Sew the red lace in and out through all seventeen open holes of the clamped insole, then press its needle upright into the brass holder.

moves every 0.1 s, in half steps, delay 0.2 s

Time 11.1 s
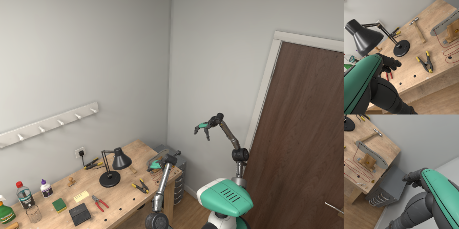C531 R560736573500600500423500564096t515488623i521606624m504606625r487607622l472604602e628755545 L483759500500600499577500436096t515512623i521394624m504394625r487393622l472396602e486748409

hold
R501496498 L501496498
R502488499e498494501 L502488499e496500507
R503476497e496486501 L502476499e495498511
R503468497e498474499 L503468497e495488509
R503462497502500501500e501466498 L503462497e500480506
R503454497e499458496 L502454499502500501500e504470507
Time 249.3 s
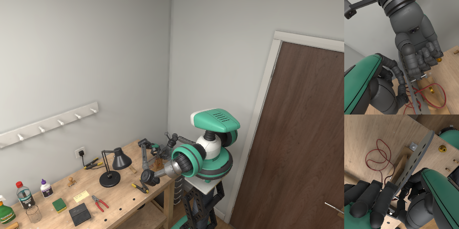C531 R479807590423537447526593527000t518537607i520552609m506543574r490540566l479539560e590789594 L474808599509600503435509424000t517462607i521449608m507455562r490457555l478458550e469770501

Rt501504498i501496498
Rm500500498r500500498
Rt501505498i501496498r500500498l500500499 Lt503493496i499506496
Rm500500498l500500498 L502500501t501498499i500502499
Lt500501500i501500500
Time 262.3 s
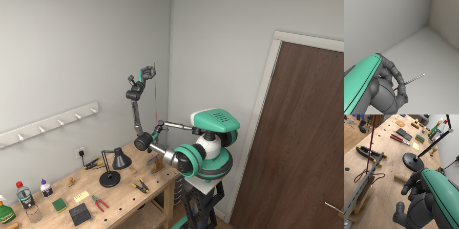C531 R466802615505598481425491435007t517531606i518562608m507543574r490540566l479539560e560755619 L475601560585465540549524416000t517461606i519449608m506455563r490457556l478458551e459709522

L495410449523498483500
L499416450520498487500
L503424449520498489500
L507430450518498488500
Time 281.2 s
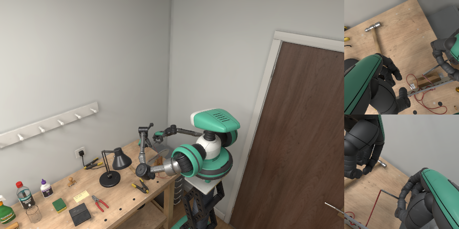C531 R472785611475597497423482561000t517538606i519551608m507545562r490543556l478542550e581772617 L459785594547587486566455440007t517469607i518437608m507457574r490460566l478461560e461758505

R495500495500510500500 L500502506501504502500
R499502498
hold
L500498500500500500500
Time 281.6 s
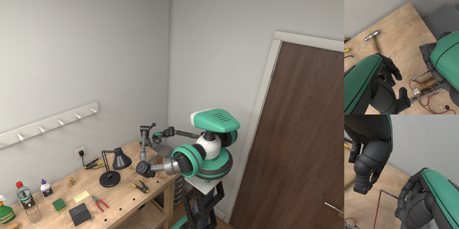C531 R470785609475597500430482570000t517538606i519551608m507545562r490543556l478542550e577773615 L459786596542589483564458436007t517469607i518437608m507457574r490460566l478461560e461757507

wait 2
L504500501
L509500506
L515502512501502498500
L520500520501504498500
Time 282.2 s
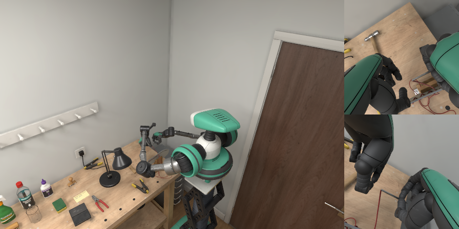C531 R470785609475597500430482569000t517538606i519551608m507545562r490543556l478542550e577773615 L460786596542589483564458436007t517469607i518437608m507457574r490460566l478461560e461757507

L521500520502504499500
L518500517502502499500
L513502512
L507500506
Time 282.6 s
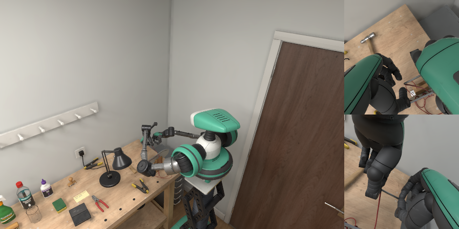C531 R470785609475597500430482569000t517538606i519551608m507545562r490543556l478542550e577773615 L463786600542589483562458434007t517469607i518437608m507457574r490460566l478461560e463758510

hold
hold
hold
Lt500497500i500503500
Lt500495500i500505500
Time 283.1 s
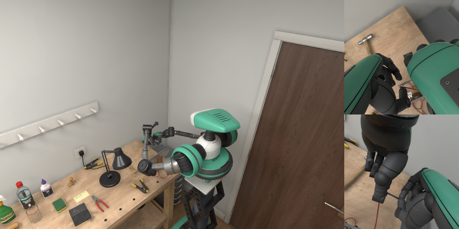C531 R470785609475597500430482569000t517538606i519551608m507545562r490543556l478542550e577773615 L465786601543589484562458434007t517469607i518437608m507457574r490460566l478461560e463758511

hold
Li501505500
Li501505500
Lt500499500i501505500
